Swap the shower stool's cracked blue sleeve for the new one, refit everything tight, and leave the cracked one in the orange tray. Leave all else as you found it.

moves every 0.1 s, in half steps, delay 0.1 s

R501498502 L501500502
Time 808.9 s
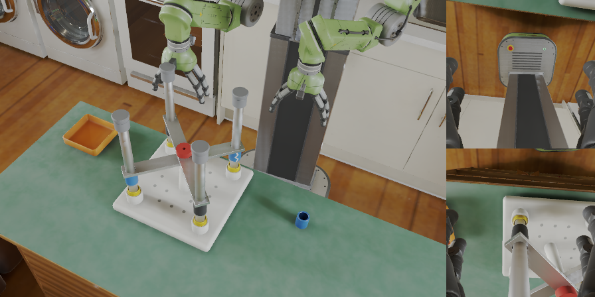C547 R477711508500600500594500465126t518426647i518574647m482574647r482426647e522676564 L562711488500600500406500535126t518574647i518426647m482426647r482574647e620668534

B497497499
B490488495
B480476490
R496500509 B471465485
B464457482
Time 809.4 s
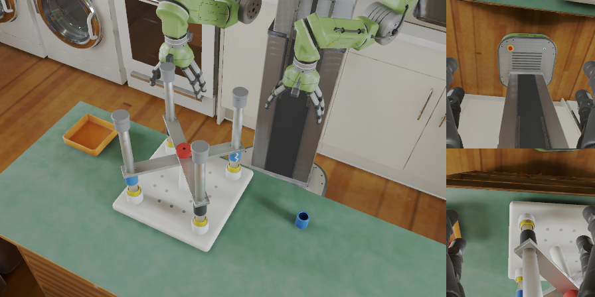C547 R472711518499600501593501463126t518426647i518574647m482574647r482426647e517675575 L556712496499600501407499537126t518574647i518426647m482426647r482574647e614668542

B461453480
B460452480
B463456482
B470464485
B479475489
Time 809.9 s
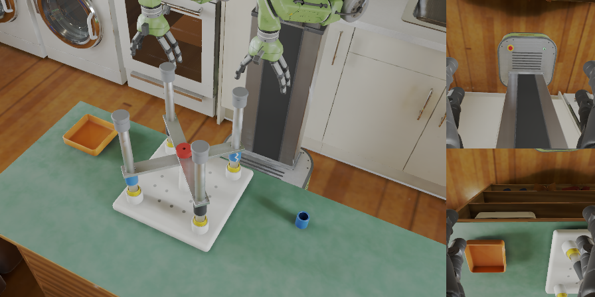C547 R454711551500600499590499457126t518426647i518574647m482574647r482426647e505675600 L536711525500600500410501543126t518574647i518426647m482426647r482574647e601668562

B489487494
hold
L504502489
hold
hold
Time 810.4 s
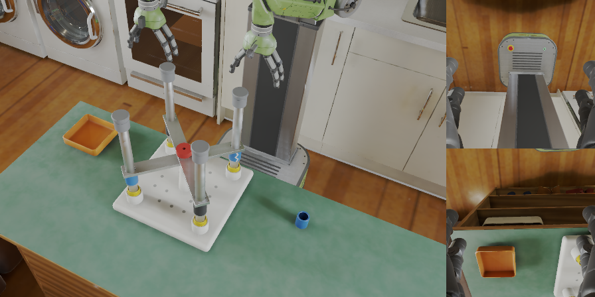C547 R452711557500600500590500456126t518426647i518574647m482574647r482426647e502675609 L534711529500600500410500544126t518574647i518426647m482426647r482574647e596668569

hold
hold
hold
hold
hold
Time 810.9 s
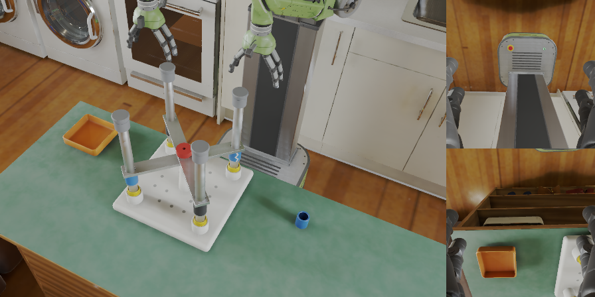C547 R451711558500600500590500456126t518426647i518574647m482574647r482426647e502675609 L533711530500600500410500544126t518574647i518426647m482426647r482574647e596668569

R501498494 L500500497500498500500t500499500i500501500m500501500r500499500
R494498482500498500500t500506500i500494500m500494500r500506500 L490492493500486500500t500494500i500506500m500506500r500494500
R484496465500496500500t500512500i500489500m500489500r500511500e477490475 L472482486500468500500t500488500i500512500m500512500r500488500
R469494438498494501500t500511500i500489500m500489500r500511500e459480455 L448468474500442500500t500489500i500512500m500512500r500488500
R457490412498492501500t500509499i500489499m500489499r500511499e448472436 L430456462500420500500t500491500i500511500m500511500r500489500
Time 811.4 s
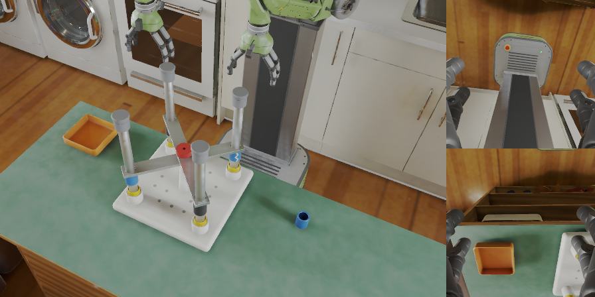C547 R449710552500600500590500457114t518435647i518565647m482565647r482435647e499675606 L530709527500600500405500530114t518565647i518435647m482435647r482565647e593668567

R455488396498490501500t500506500i500489500m500489500r500511500e442468426 L423448453498406501500t500494500i500511500m500511500r500489500
R457484392497490502500t500505500i500489500m500489500r500511500e442474418 L424446447498404501500t500495500i500511500m500511500r500489500
R465482389494490502500t500506500i500488500m500488500r500512500e445480416 L428442444500402503500t500495500i500511500m500511500r500489500
R475482389494488502500t500507500i500489500m500489500r500511500e450482415 L437438442500402503500t500493500i500511500m500511500r500489500
R485478389495486504500t500508500i500489500m500489500r500511500e458474417 L448434439498402501500t500492500i500511500m500511500r500489500
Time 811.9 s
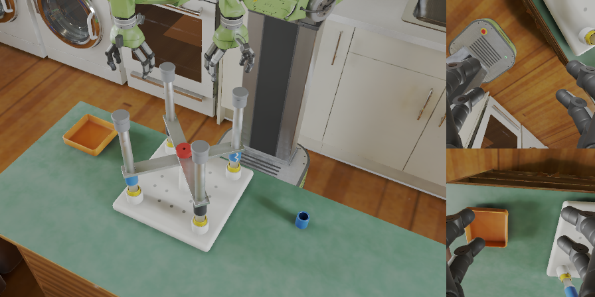C547 R438708525500600499594500465087t518445647i518549647m482549647r482451647e485668587 L510696514500600500414500450088t518555647i518451647m482451647r482549647e573662554

R492476389495486504500t500508500i500495500m500495500r500505500 L458432434500402500500t500491500i500511500m500511500r500489500
R504476388496486501500t500508500i500495500m500495500r500505500 L471430427498402501500t500491500i500505500m500505500r500495500
R515476386496486501500t500509500i500496500m500496500r500504500 L483430423498402501500t500491500i500505500m500505500r500495500
R529476389494484502500t500498500i500498500m500498500r500502500 L499434421498402501500t500492500
R540476393494484502500t500504500i500489499m500489499r500511499 L516436421498402501500t500500499i500505499m500505499r500495499
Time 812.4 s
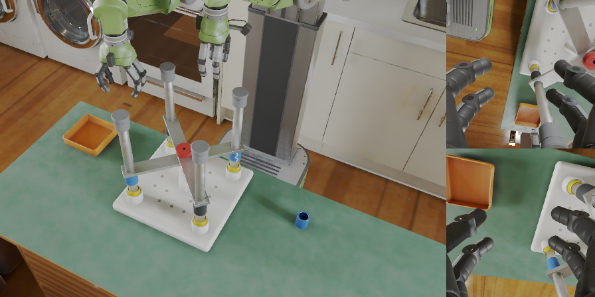C547 R438703497499600497597500477065t518458647i518539647m482539647r482460647e476659566 L501678496501600500483500401063t518541647i518462647m482462647r482538647e559645541

R555476400494482502500t500502500i500499500m500499500r500501500 L533442421498402501500t500494499i500513498m500513498r500487498
R567478406494480502500t500505500 L546448424498402501500t500499500i500501500m500501500r500499500
R577482413493480500500t500503500 L557462426498402501500t500490499i500508499m500508499r500492499
R582486419493478500500 L563476431500406500500t500499500i500494501m500494501r500506501
R590492426493476500500 L558500447500418500500
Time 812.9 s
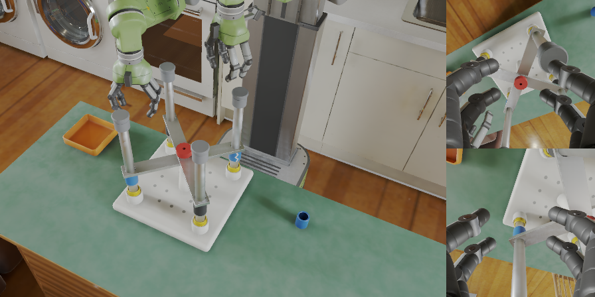C547 R455698469500600493600500496061t518461647i518538647m482538647r482462647e480649546 L512666473500600500570500429046t518533646i518471646m482471646r482529646e559631529

R596500431493476500500t500501500 L544520465499434498500
R599514442494474499500 L525536484499460498500
R597526450494472499500 L509536496499482498500e503526498
R585548464492468499500 L501522504498494501500i500499500m500499500r500501500
R570564473492468499500
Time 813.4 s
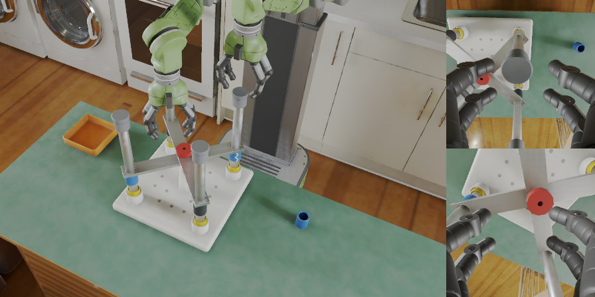C547 R477701455502599489599500517060t518462647i518538647m482538647r482462647e489646538 L518673468501600500590500456055t518536646i518465647m482465647r482535647e561636526

R540564487493476498500 L500498503
R518552497496484498500
R502530503
R501510504497498500500
hold
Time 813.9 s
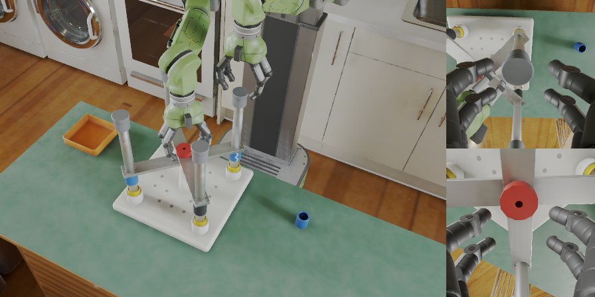C547 R485714452505599486595500532060t518462647i518538647m482538647r482462647e492649537 L518673468500600500590500456055t518536646i518464647m482464647r482536647e562637527

hold
hold
L501498504
R499498506
R498496507
hold
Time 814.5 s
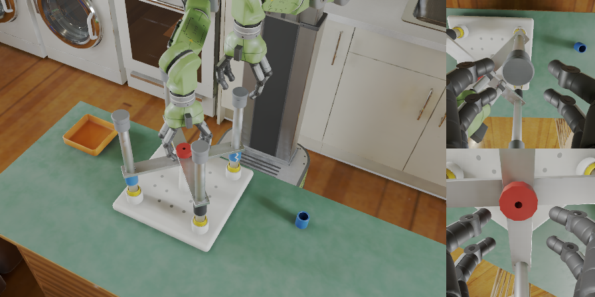C547 R485714452505599486595500532060t518462647i518538647m482538647r482462647e492650538 L518673468500600500590500456055t518536646i518464647m482464647r482536647e562637527

hold
hold
R502512506503500500500 L501520504500502500500t500495500i500505500m500505500r500495500
R502524506506500501500 L499542506499504498500t500490500i500511500m500511500r500489500e501520504
R499536506507498502500 L499550506t500488500i500512500m500512500r500488500
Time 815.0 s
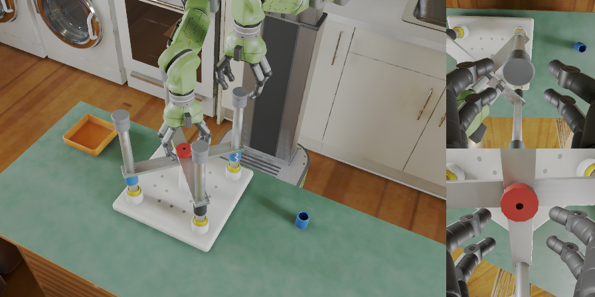C547 R484714452505599486595500532060t518462647i518538647m482538647r482462647e492650538 L518674468500600500590500456054t518535646i518465647m482465647r482535647e562638527

R498538504505498504500 L498540504500502500500t500489500i500512500m500512500r500488500
R499536506504500502500 L501530504t500489500i500512500m500512500r500488500
R502526506 L502518503t500498500i500505499m500505499r500495499e502504499
R502518506 L502506503t500487495i500520492m500520492r500480492e499496498
R502516506e499488496 L500500503500498500500t500497500i500504500m500504500r500496500
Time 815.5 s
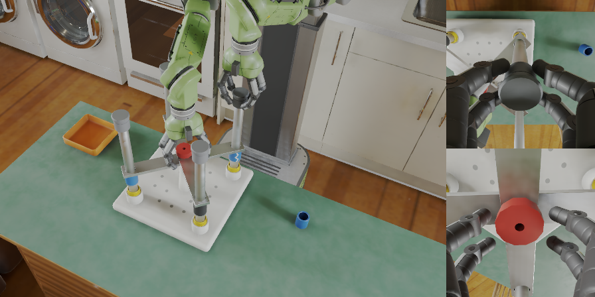C547 R484724453503600491595500532060t518462647i518538646m482538647r482462647e492646534 L518684469501600500589500454021t518519646i518482647m482482647r482518647e562642529

R500522507e498484494 L500500503500496500500t500499500i500501500m500501500r500499500
R500528507 L500498500t500488495i500518492m500517493r500482492
L500496497t500476488i500535479m500534480r500465480
L499490496t500470483i500542472m500540473r500459473
Ri500500502 L498484497t499473484i500540473
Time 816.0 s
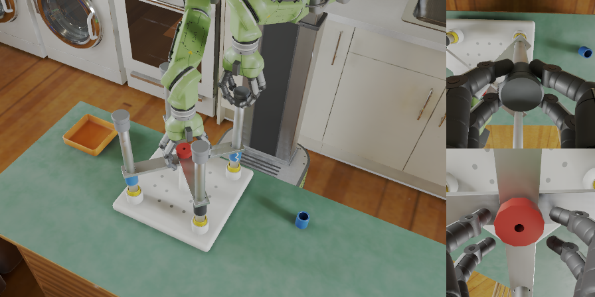C547 R484724452503600491595500532060t519462646i518538645m482538647r482462647e492641531 L518684470501600500590500456013t519515645i518486645m482487645r482514645e562642528

L499478498t498475485r500460473
L501478502t498477487i500539474m500538474r500461474
Ri500499503 L500484500
Ri500500503 L499490498
R499528508
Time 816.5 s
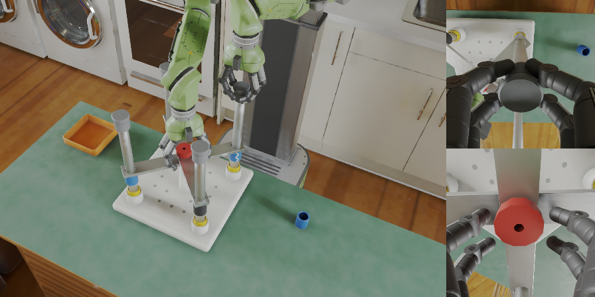C547 R484724452503600491595500532060t519461646i518538646m482538647r482462647e492641531 L518680469500600500590500456009t520511643i518486645m482488645r482514645e562639528

hold
hold
R500510507 L500484500
R500488507 L500466500
R499448506498504501500 L502458496
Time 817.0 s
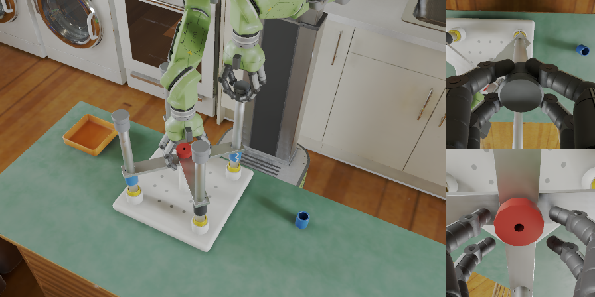C547 R484724453504600492595499532059t518462647i518537647m482538647r482462647e492641532 L518678469500600500590500456009t521511643i518486645m482488645r482514645e562638528

R496406505498510501500e504514522 L508462491t497478488i501539474m501537474r501461474
R494384515501522502500i500500499 L531486477
R488382524503532500500 L553514464
R479386533504538502500 L572544456
R473394540506540501500i500500499 L576560458i501539473m501537474r501461473
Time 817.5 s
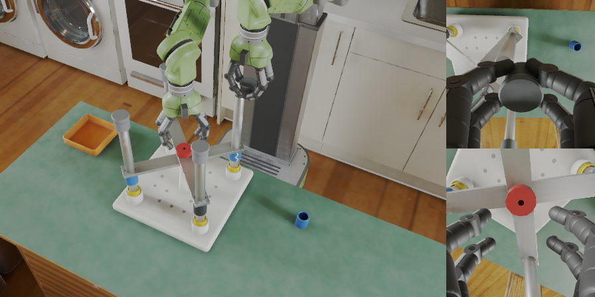C547 R482703455502600492598500519060t518462647i518538648m482538647r482462647e492645537 L523674463501600500590500456009t521511643i518486645m482488645r482514645e564634525

R469402553507540500500 L578574464i501539473m501537474r501461473
R469408565507538500500 L576576471t497479488i501539473m501537474r501461473
R467416579507538500500 L575578477i502539473m502537474r502461473
R469422590506538498500e490458550 L573578481i502539473m502537474r502461473
R477436599506538498500e493450565 L571580485i502539473m502537474r502461473
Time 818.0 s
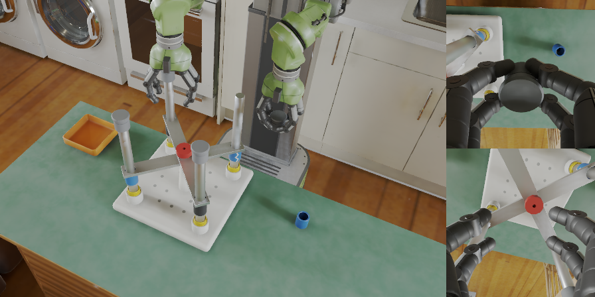C547 R475679468499600495599500485060t518462647i518538647m482538647r482462647e490640544 L543692454500600501590500456009t521511643i518486645m482488645r482514645e573646523

R482450603507536500500e498456571 L572582486i502539473m502537474r502461473
R489474593509530498500 L572586486i502539473m502537474r502461473e527556500
R495494571506522498500 L569586486i502539473m502537474r502461473
R499516538504514499500 L566586486i502539473m502537474r502461473
R498526514 L566584486t496479489i502539473m502537474r502461473
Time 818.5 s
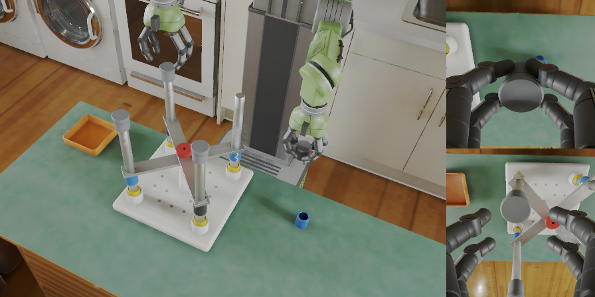C547 R471669492500600499590500457060t518462647i518538647m482538647r482462647e490635562 L563716449500600501590500456009t521511643i518486645m482488645r482514645e581661524

R498522504 L567588490i502539473m502537474r502461473
R500508503502500499500 L564590492i502539473m502537474r502461473
R501498504 L561590495i502539473m502537474r502460473
L556590496i502539473m502537474r502460473
L546588498i502539473m503537474r502460473
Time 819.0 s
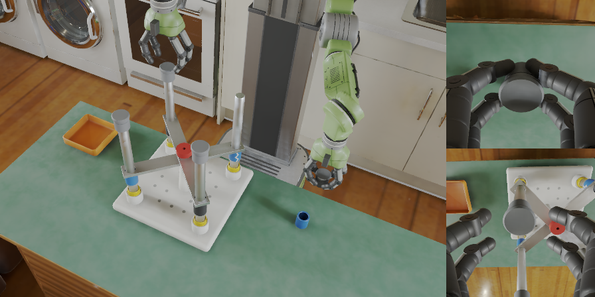C547 R471673492500600500590500456060t518462647i518538647m482538647r482462647e490637562 L578737446500600501590500456009t520512644i518486645m482488645r482514645e586668523

L532584499i503539473m503537474r503460473
L516576501i503539473m503537474r503460473
L506568501i503539473m503537474r503460473
L498550501i503539473m503537474r503460473
L497534502i503539473m503537474r503460473e499496486
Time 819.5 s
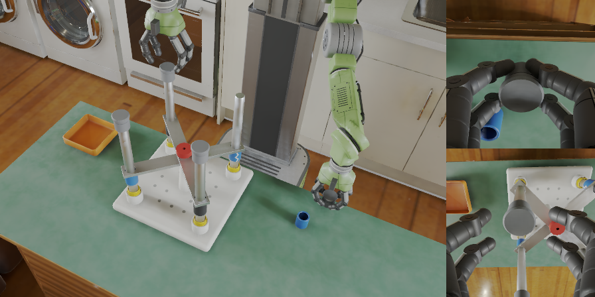C547 R471673492500600500590500456060t518462647i518538647m482538647r482462647e490637562 L585758445500600501590500456009t520512644i518486645m482488645r482514645e589672519

L498514504498500501500i503539473m503537474r503460473
Li503539473m503537474r503460473
L499502506i503539473m503537474r503460473
Li503539473m503537474r503460473
Li503539473m503537474r503460473
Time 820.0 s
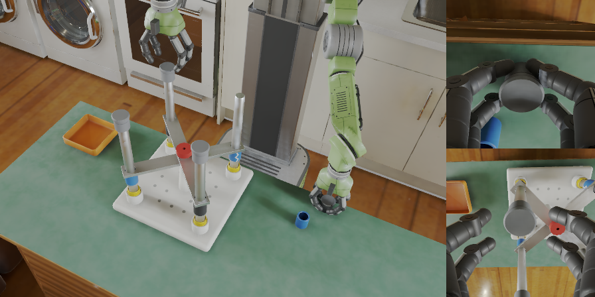C547 R471673492500600500590500456060t518462647i518538647m482538647r482462647e490636562 L585763445500600500590500456009t520512644i518486645m482488645r482514645e589672518

Li503539473m503537474r503460473
Li503539473m503537474r503460473
R500500500 Li503539473m503537474r503460473
Li503539473m503537474r503460472
Li504539473m504537474r503460472
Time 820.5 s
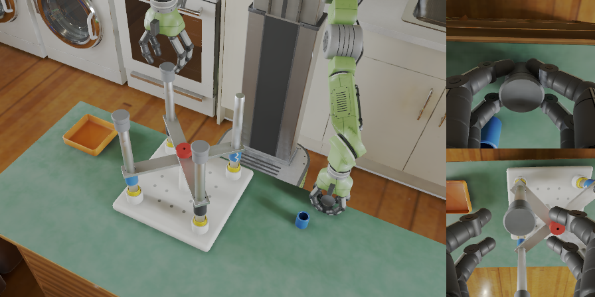C547 R471673492500600500590500456060t518462647i518538647m482538647r482462647e490637562 L585763445500600500590500456009t520512644i518486645m482488645r482514645e589672518

Lt496479489i504539473m504537474r504460472
Li504539473m504537474r504460472
L501500504t498489495i502522489m502521489r502477489
Lt500499500i500501500m500501500r500499500
L500498503t500501500i500499500m500499500r500501500
Lt500501500i500498500m500498500r500502500
L498496504t499502500i500499500m500499500r500502500
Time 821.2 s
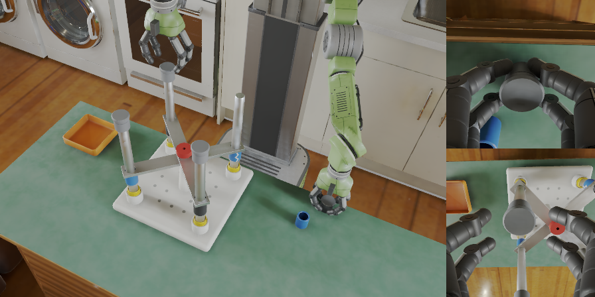C547 R471673492500600500590500456060t518462647i518538647m482538647r482462647e490637562 L585763445500600500590500456013t521514645i518484645m482486645r482516645e589672518

Lt499502500i500498500m500498500r500502500
L500484503t498511501i500490501m500488501r500510501
L501468502t498520501i500481501m500479501r500519501
L498444501499502498500t498525501i500479501m500474500r500523500
L490418500499508498500t499514501i500486500m500485500r500515500
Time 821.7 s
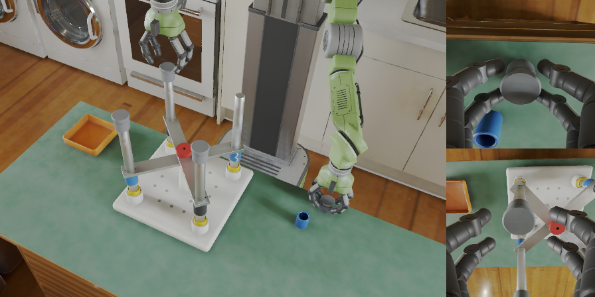C547 R471673492500600500590500456060t518462647i518538647m482538647r482462647e490637562 L585759445500600500590500456041t519529646i518472646m482472646r482528646e589672519

L475402496498514501500m500494500r500506500
L458400491498520501500t500499500i500498500
L443404487498524501500t500499500
L432408486500524503500
L426414485500522503500
